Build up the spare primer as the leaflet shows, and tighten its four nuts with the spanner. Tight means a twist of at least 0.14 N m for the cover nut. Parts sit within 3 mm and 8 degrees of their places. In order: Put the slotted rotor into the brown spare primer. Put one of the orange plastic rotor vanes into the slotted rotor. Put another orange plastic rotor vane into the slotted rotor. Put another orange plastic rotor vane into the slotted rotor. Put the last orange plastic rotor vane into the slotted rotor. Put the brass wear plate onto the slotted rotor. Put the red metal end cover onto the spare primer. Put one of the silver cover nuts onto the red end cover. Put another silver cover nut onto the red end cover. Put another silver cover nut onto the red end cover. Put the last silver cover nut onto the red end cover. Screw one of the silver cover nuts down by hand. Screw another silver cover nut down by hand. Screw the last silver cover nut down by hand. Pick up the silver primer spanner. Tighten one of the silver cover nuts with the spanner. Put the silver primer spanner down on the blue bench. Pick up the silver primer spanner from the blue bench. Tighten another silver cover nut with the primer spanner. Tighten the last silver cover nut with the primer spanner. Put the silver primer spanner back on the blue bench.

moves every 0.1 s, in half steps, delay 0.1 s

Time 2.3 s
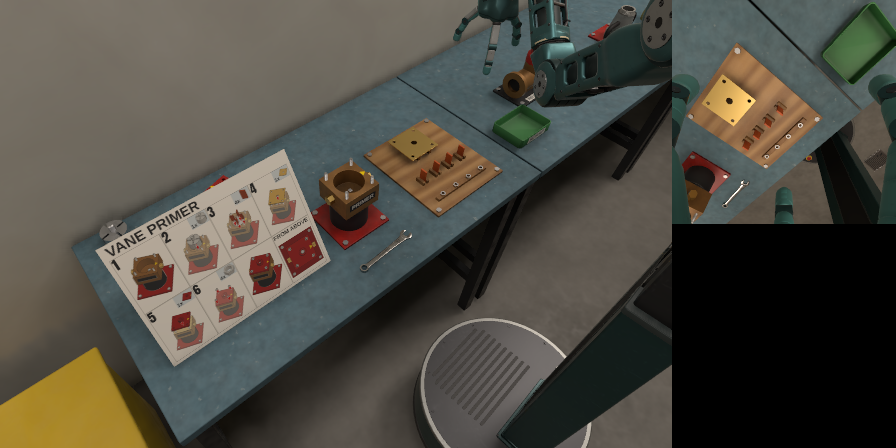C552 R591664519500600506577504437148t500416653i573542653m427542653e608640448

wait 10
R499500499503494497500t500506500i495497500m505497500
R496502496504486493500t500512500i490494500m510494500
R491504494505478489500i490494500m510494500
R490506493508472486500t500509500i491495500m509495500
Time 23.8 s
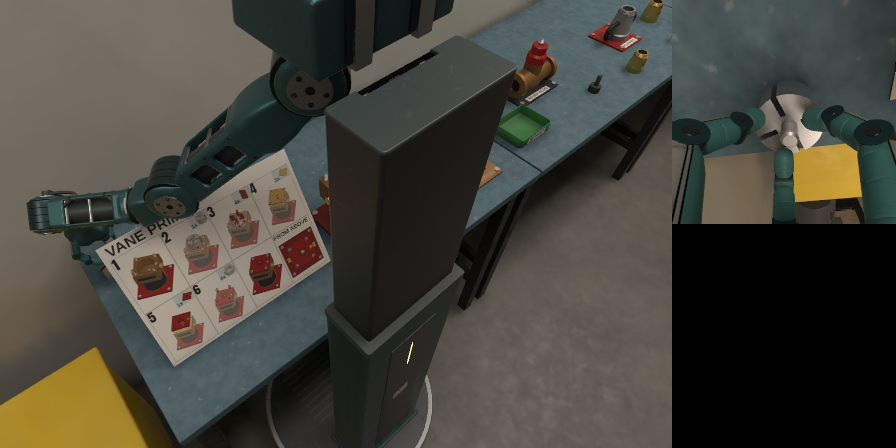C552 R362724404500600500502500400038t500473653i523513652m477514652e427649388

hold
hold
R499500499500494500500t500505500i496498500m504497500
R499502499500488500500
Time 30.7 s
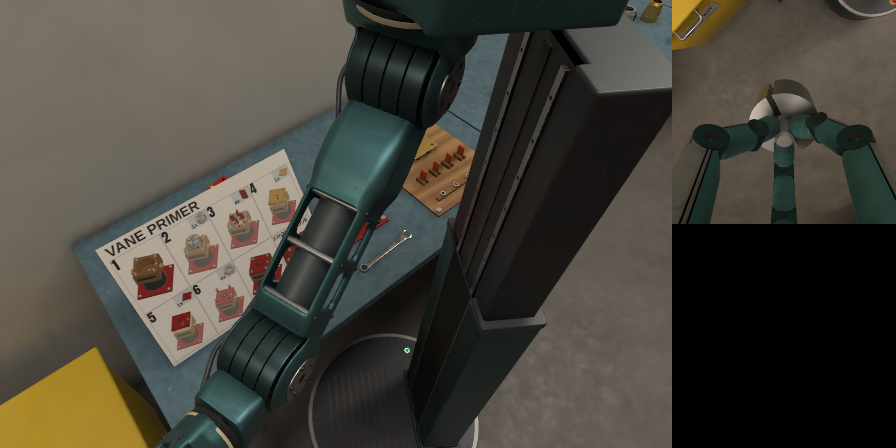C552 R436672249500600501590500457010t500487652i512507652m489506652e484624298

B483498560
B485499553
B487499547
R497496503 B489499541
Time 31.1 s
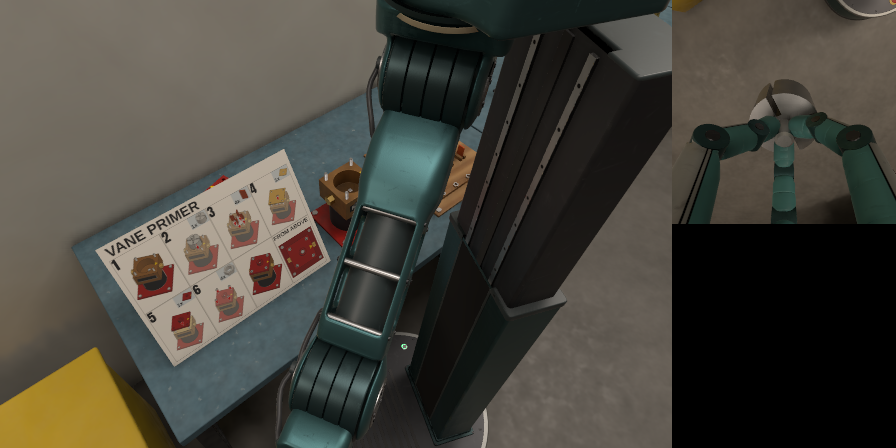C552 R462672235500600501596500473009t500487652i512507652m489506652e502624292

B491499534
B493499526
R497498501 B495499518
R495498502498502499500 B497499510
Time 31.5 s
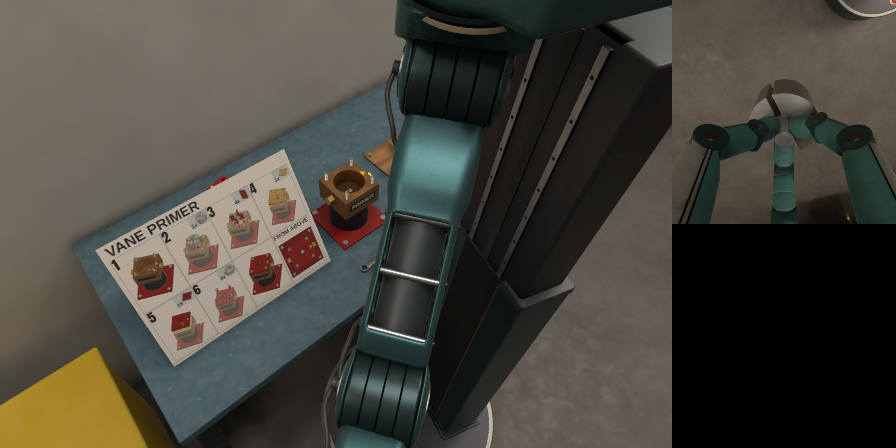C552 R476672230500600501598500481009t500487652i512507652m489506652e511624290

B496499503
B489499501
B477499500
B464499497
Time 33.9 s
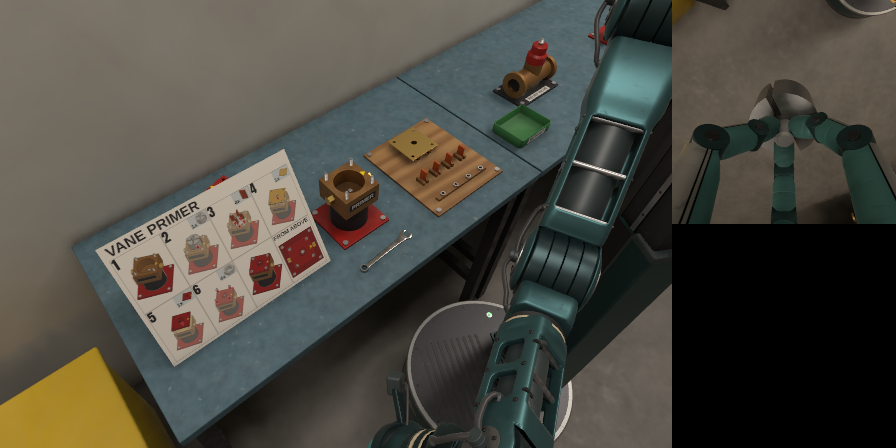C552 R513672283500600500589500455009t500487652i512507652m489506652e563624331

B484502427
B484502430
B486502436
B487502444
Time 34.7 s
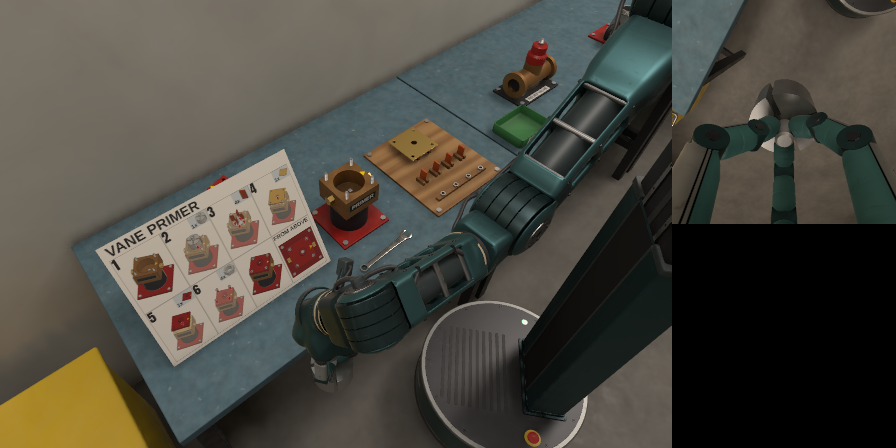C552 R494672322500600500571500429009t500487652i512507652m489506652e557624352

R502498498
hold
hold
hold
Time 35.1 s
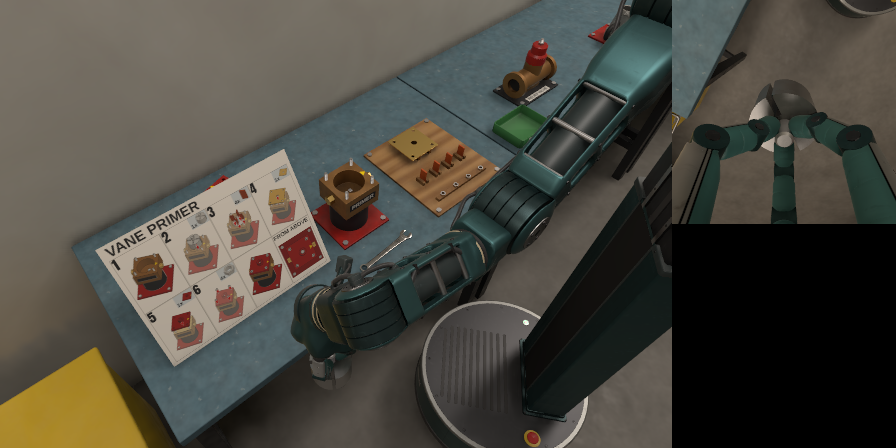C552 R494672321500600500571500429009t500487652i512507652m489506652e557624352

R504498522498504502500 B500500500
R506498544495510507500
R507500572494516511500
R509500592492520514500
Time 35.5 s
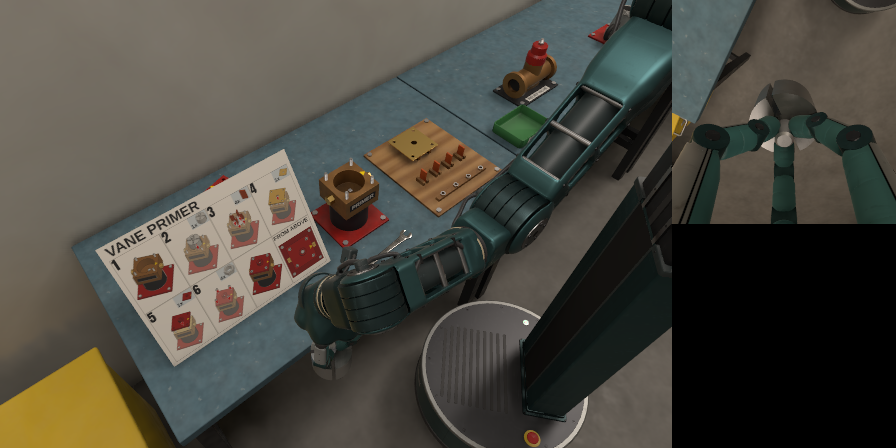C552 R495672330495600497566501425009t500487652i512507652m489506652e560632358

R511500604492524514500
R512500606494524513500
R511500604494524513500
R511500604496524511500
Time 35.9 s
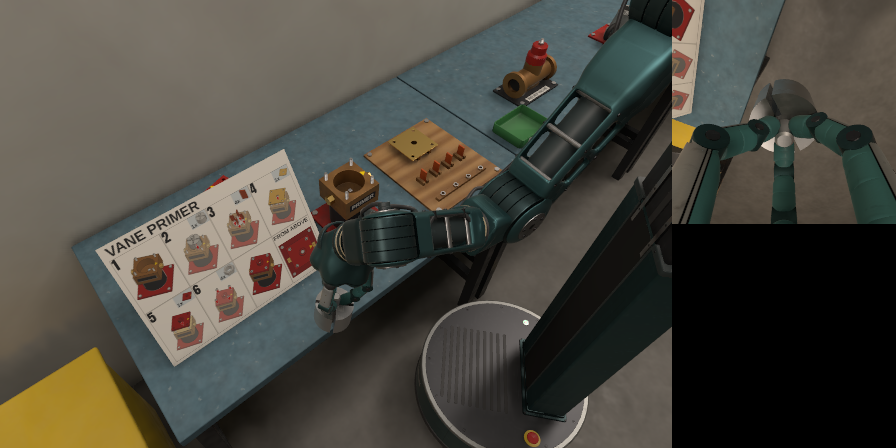C552 R497673352484598493551503414009t500487652i512507652m489506652e567643371

R509500604498526511500
R509500604498526509500
R509500604499524506500
R509502604501524504500
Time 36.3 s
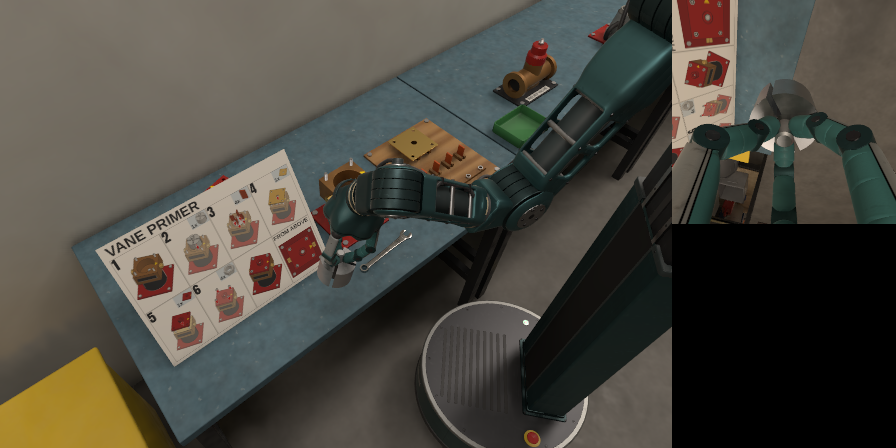C552 R499674375477597495534503406009t500487652i512507652m489506652e573649382

R509502604502524502500
R509500602502524500500
R509500602502524498500
R509500602501526496500
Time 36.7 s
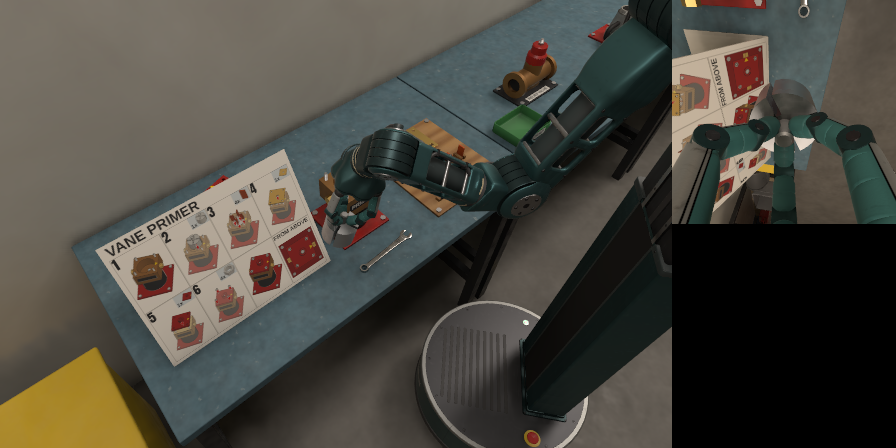C552 R500674397476597500517504401009t500487652i512507652m489506652e574651390

R509500604502526491500
R507500604502524489500
R507500604500524488500
R507500604497524486500
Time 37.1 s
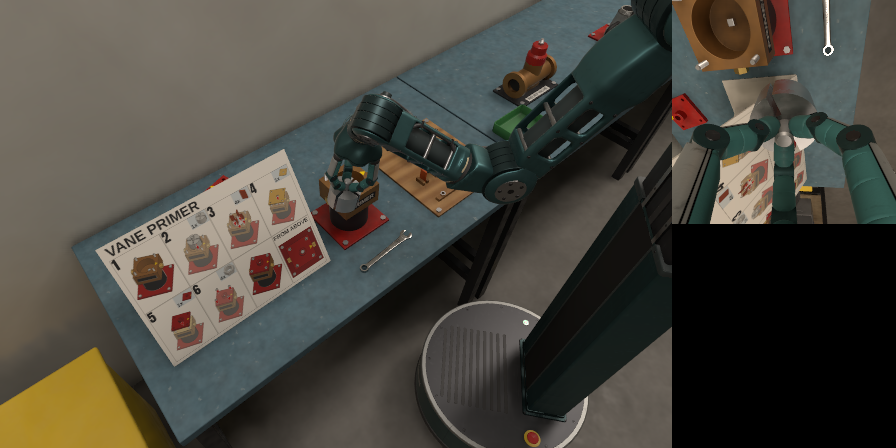C552 R502675420484599503498503400009t500487652i512507652m489506652e570649398

R507500602497524486500
R506508599497524484500
R507530578495524485500
R504550552496520489500
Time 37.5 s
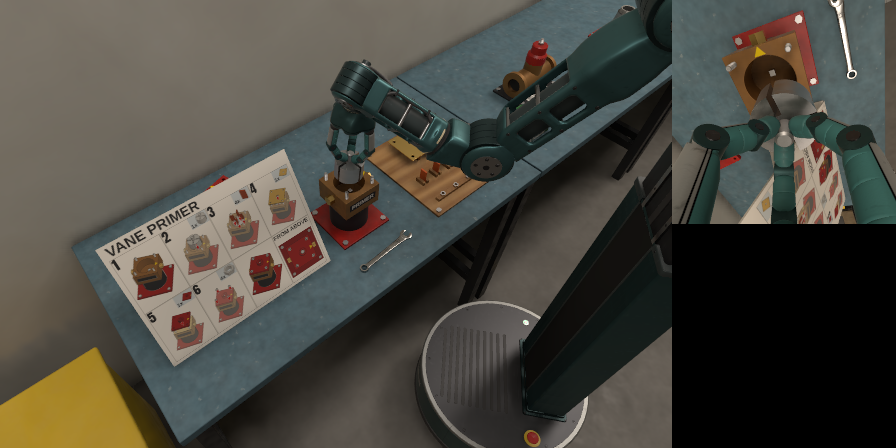C552 R504678441496600502480501402009t500487652i512507652m489506652e563644408

R502552524497512493500
R501538506499506496500
R502518498
hold
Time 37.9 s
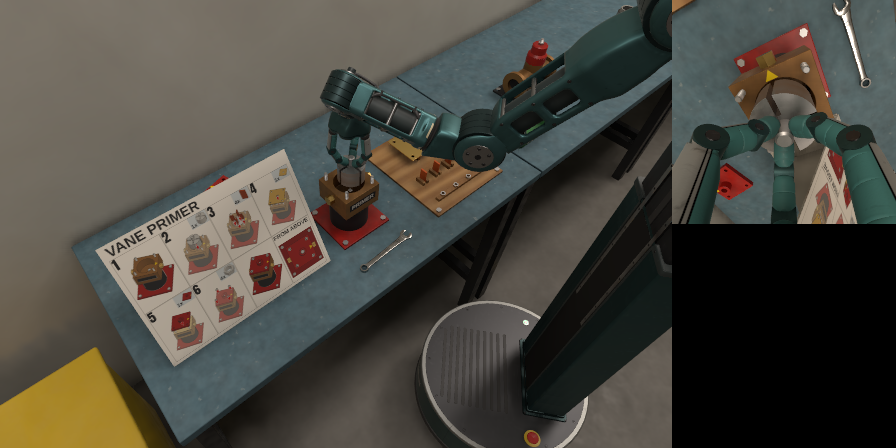C552 R504687444500600500474500403009t500487652i512507652m489506652e562643409

hold
hold
R500498500
R498502500
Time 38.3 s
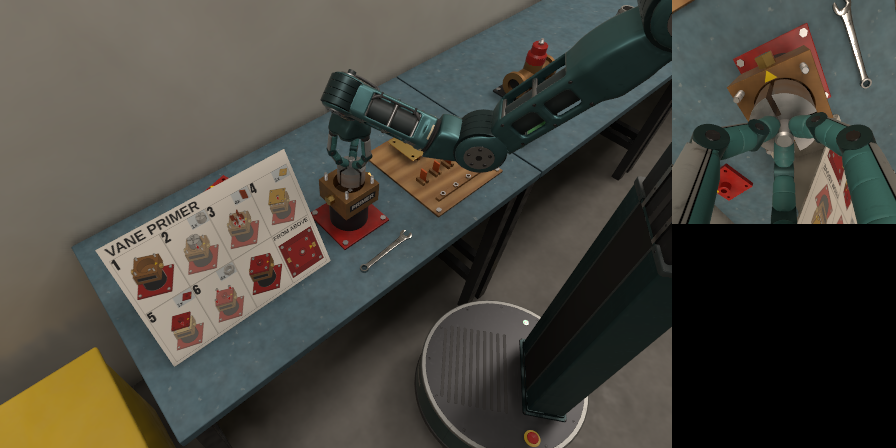C552 R504687444500600500474500403009t500487652i512507652m489506652e562643409

R496506501
R496508501502502498500
R498508500
R500508500500500500500
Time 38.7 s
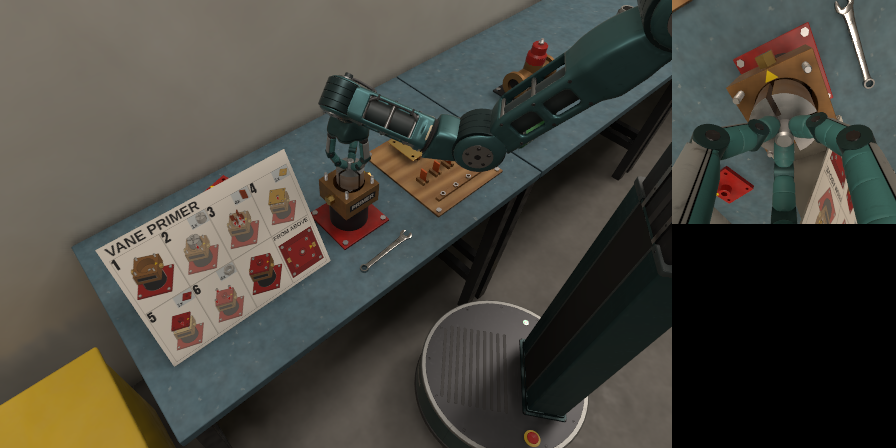C552 R504690444501600501474501404009t500487652i512507652m489506652e561643409

R502508500
R502508500
R502508500
R500508500
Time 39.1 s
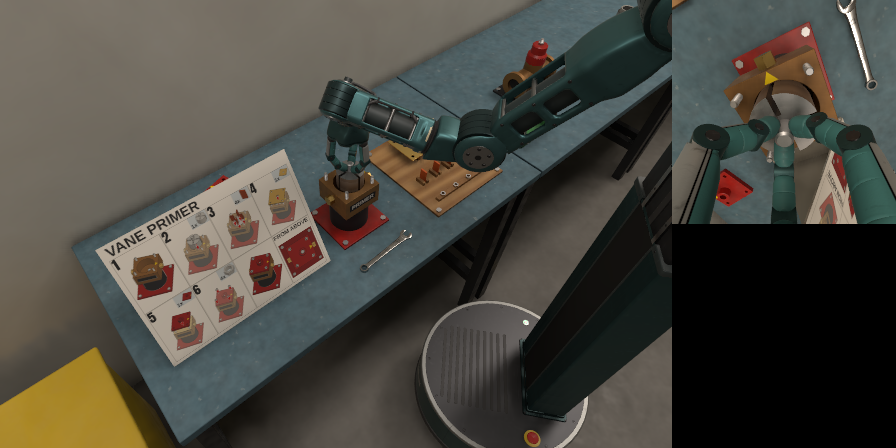C552 R504692444501600501474501403009t500487652i512507652m489506652e562643409

R500510500
R500508500
R502508500
R502508498
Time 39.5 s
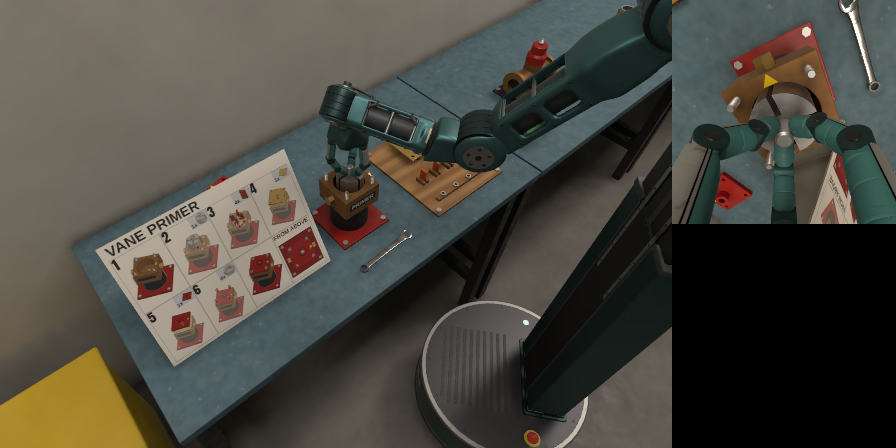C552 R504694444501600501474501403009t500487652i512507652m489506652e562643409

R500510498
R500508500
R500508500
R500510500
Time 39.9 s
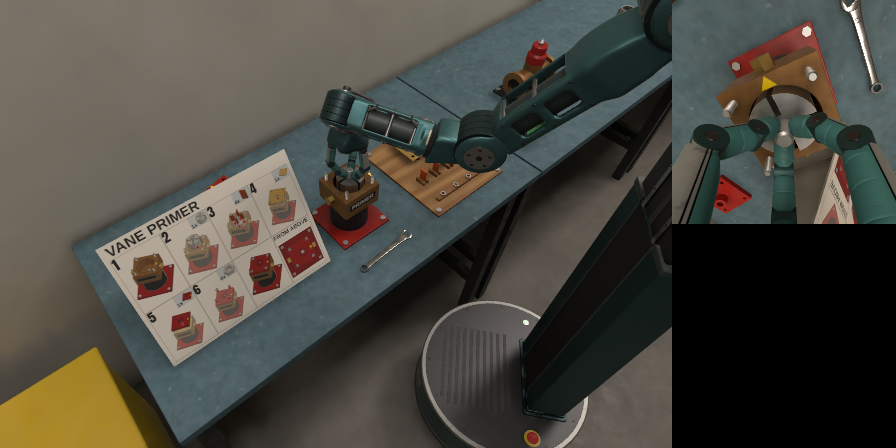C552 R504697444501600501474501403009t500487652i512507652m489506652e562643409

R500510500
R500508500
R502508500
R502508500
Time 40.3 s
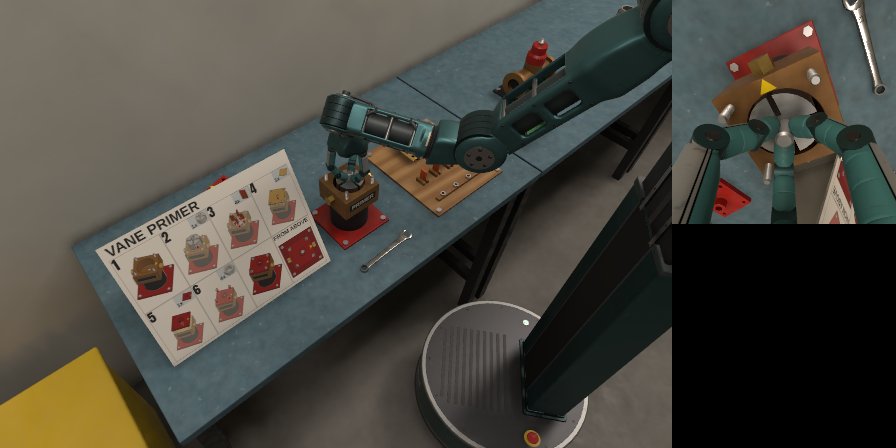C552 R504700444501600501474501403009t500487652i512507652m489506652e562644409

R500508500
R500504500
hold
hold
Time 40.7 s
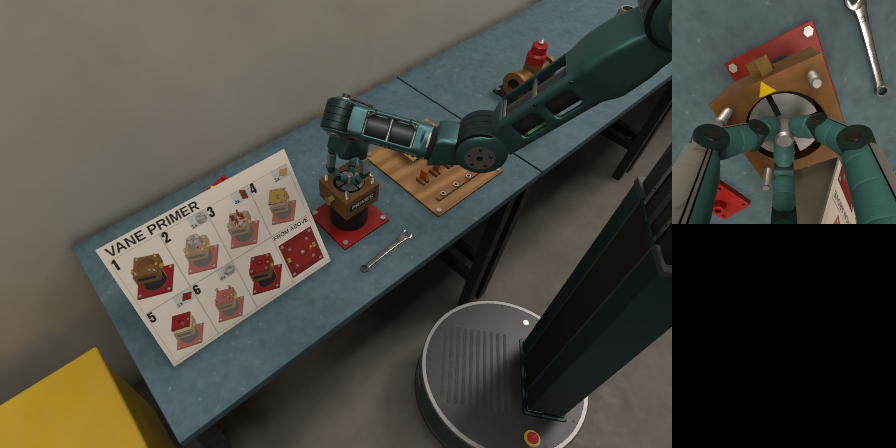C552 R504700444501600501474501403012t500486652i513507652m488507653e562643409

R500502500t500513493i483490489m518489488
Rt500502499i497498499m503498499
Rt500499500i501500500m499500500
Rt500499500i501501500m499501500
Rt500498500i501501500m499501500
Rt500498500i502501500m498501500
Rt500492500i506504500m493504500
Rt500488500i513507500m486508500
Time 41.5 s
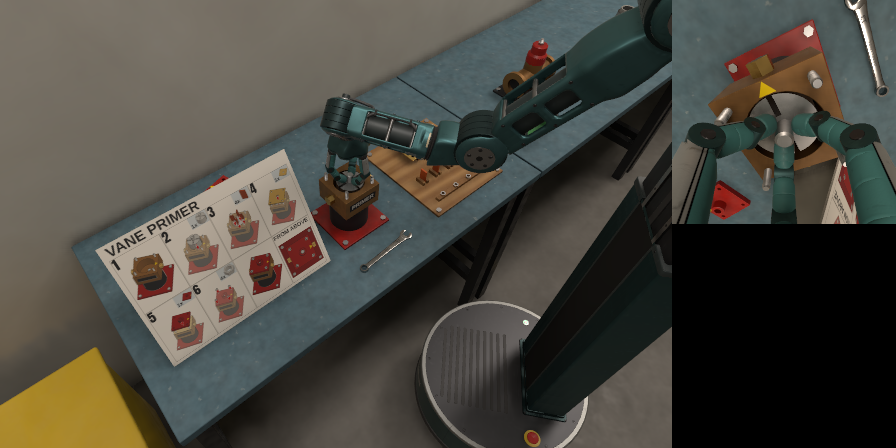C552 R504701444501600501474501403018t500482652i515509652m486508652e562644409

Ri511506500m485509500
Ri506504500m487508499
R500500500
Rm497502500
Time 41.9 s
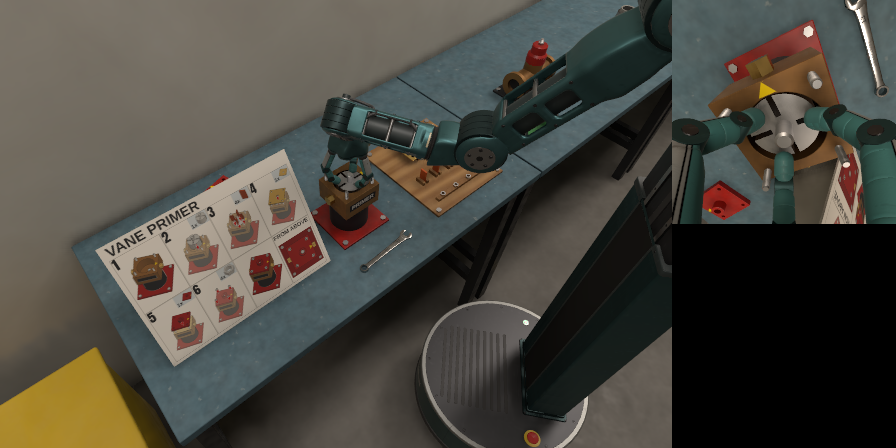C552 R504701444501600501474501403044t500472652i525514652m471517651e562644409

Rt500502499i498499499m501499500
R500498500t500506498i493496498m508495499
R500488500500500502500t500510496i488493495m514492496
R502470500503498504500t500510496i487492494m515492495
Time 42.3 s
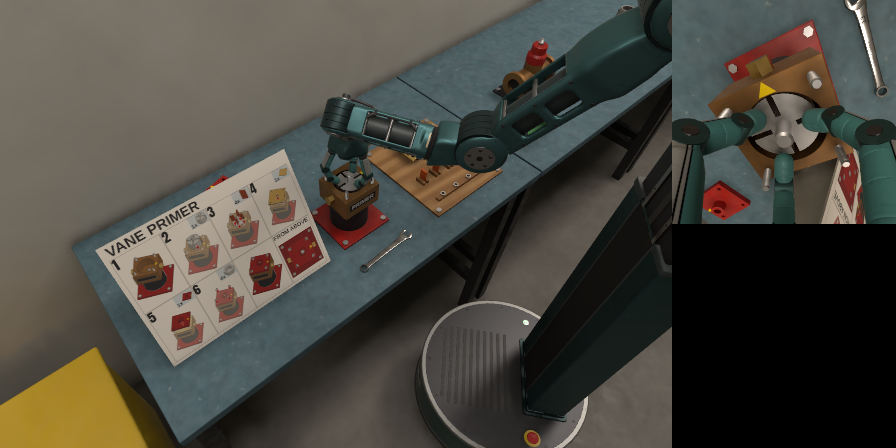C552 R504700444500600501474501403032t500477651i519511650m476514650e563644409

R509454504506496509500t500494502i505503502m499501502
R525440514510490519500
R550444525515488524500
R574470539519486525500t500497501
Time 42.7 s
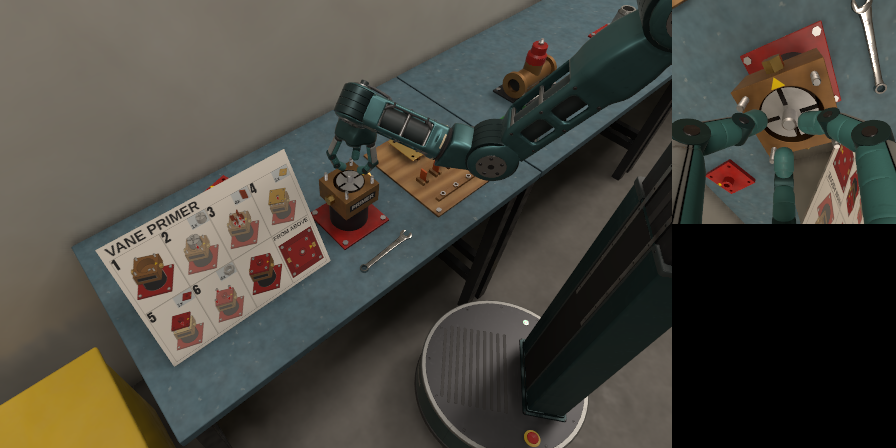C552 R508689447488599508479505402038t500472652i523513652m476514652e573650407

R590496548520484521500
R596512553521484514500
R594520554518486507500
R591524552514486497500
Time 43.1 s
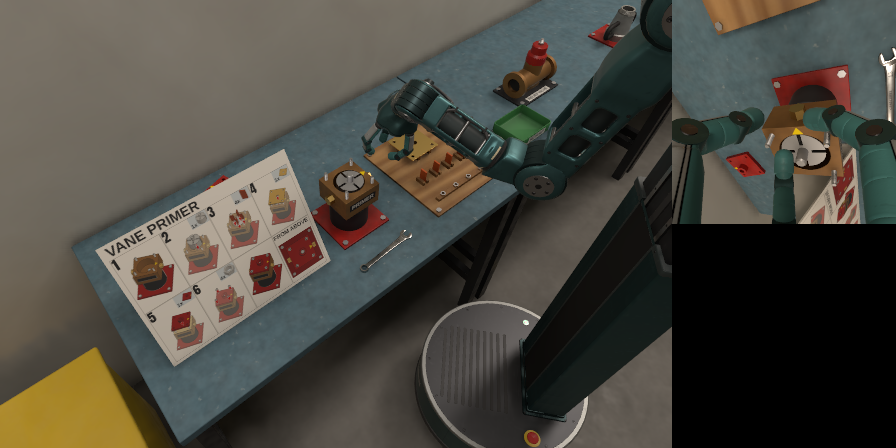C552 R528690459475595519490517402040t500472652i524514652m476514652e597657402

R589526552510486490500
R587536551505486485500
R578548548496486480500
R567568542488486478500
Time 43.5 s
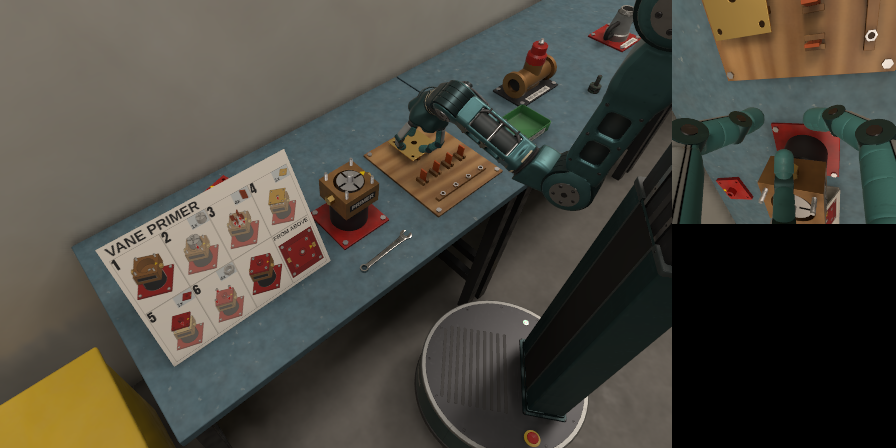C552 R547697469483597519502520402040t500472652i524514652m475514652e606658399

R549580533481486477500
R531586523479488477500
R514576512480490481500
R505556505486492488500
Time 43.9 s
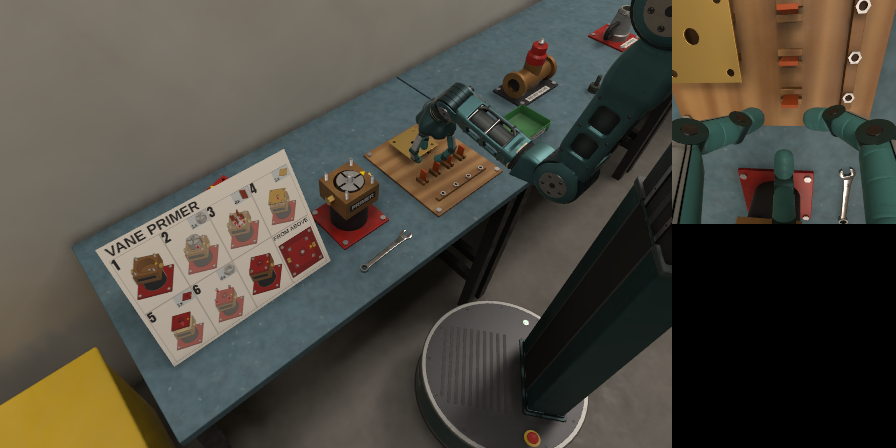C552 R555715474497600503514504401040t500472652i524514652m475514652e602658405

R500534502493496495500
R500516500
R502504498500500500500
hold
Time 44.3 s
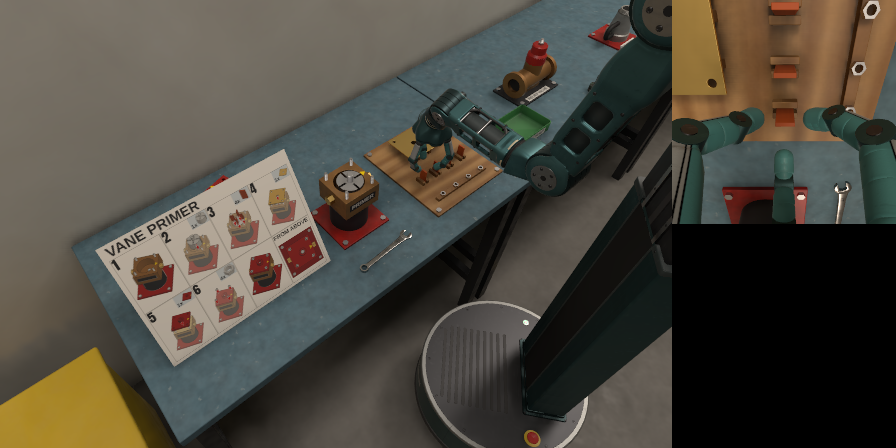C552 R555720474500600500516500401040t500472652i524514652m475514652e600657407

R500498500
hold
Rt500502500i499500500m501499500
R500512500t500505500i496498500m504498500
R500526500t500505500
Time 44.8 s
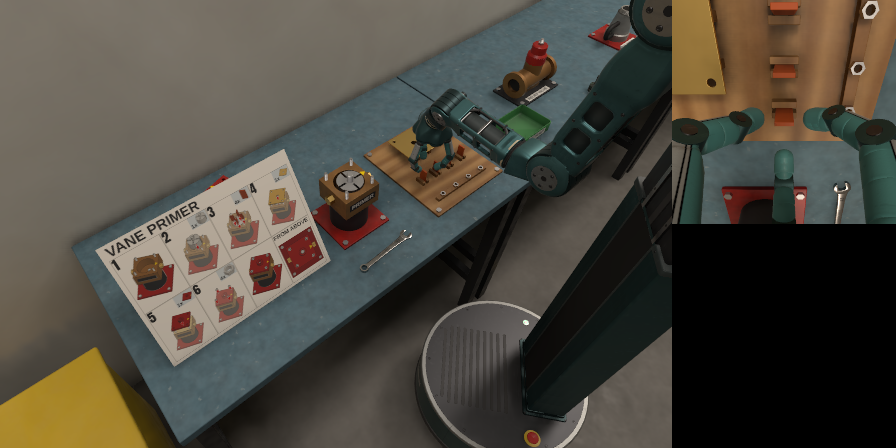C552 R555721474500600500516500401037t500474652i523513652m476514652e600657407

R500532500t500505500i496498500m504498500
R500528500t500505500i496498500m504498500
R500518498t500505500i496498500m504498500
Rt500505500i496498500m504498500
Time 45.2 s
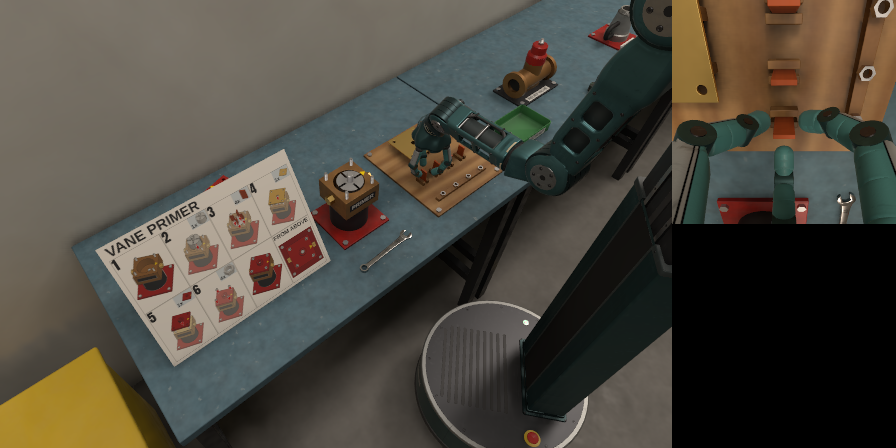C552 R555726474500600500516500401027t500479652i519511652m480511652e600657407

Rt500505500i496498500m504498500
R500500500t500505500i496498500m504498500
Rt500505500i496498500m504497500
Rt500505500i496498500m504497500
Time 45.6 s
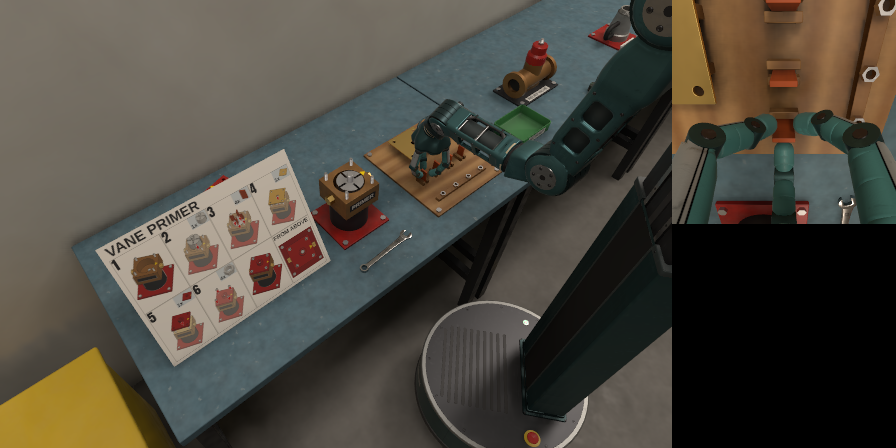C552 R555726474500600500516500401016t500485652i515509652m485509653e600657407

Rt500505500i496498500m504497500
Rt500505500i496498500m505497500
Rt500505500i496498500m505497500
R500498500t500501499i499500499m502499499
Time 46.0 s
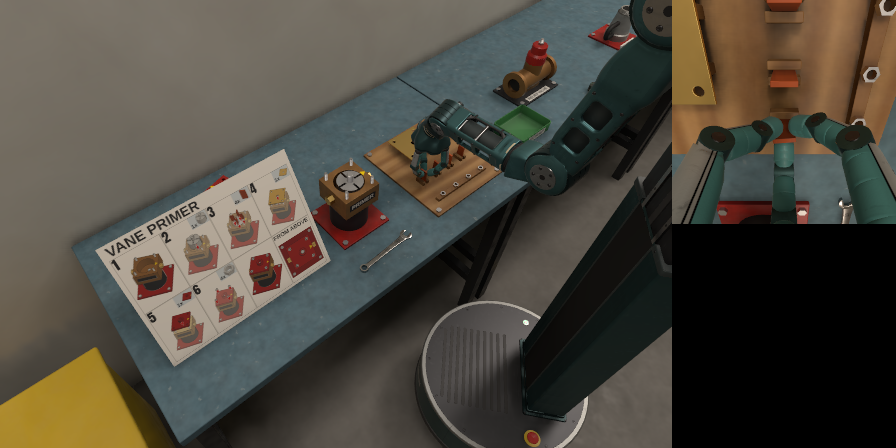C552 R555726474500600500516500401007t500491653i511507653m488507653e600657407

R500484500t500504497i495497497m506497496
R500464500t500507496i491495495m510494494
R498438498t500509496i489494494m512493493
R493418495t500508496i491495495m512493493
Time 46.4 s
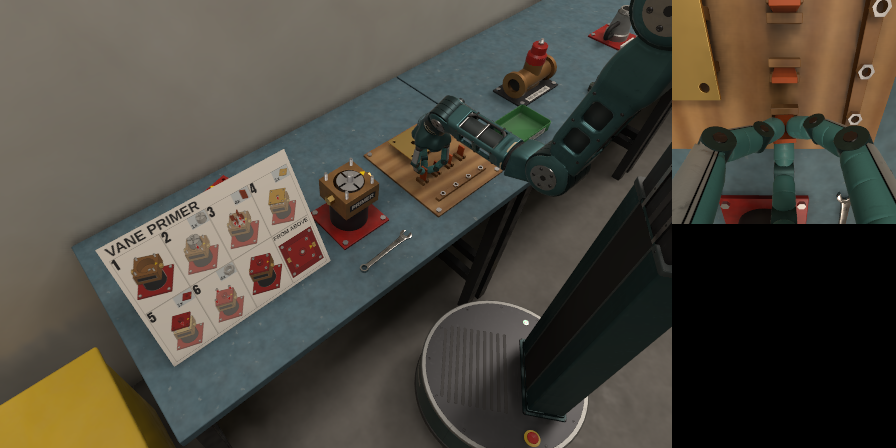C552 R555721474499600500516500401004t500492652i508505651m489506653e600658406

R482408491i493496496m513493492
R471404487498500500500i494497496m512493493
R458410481
R445418476
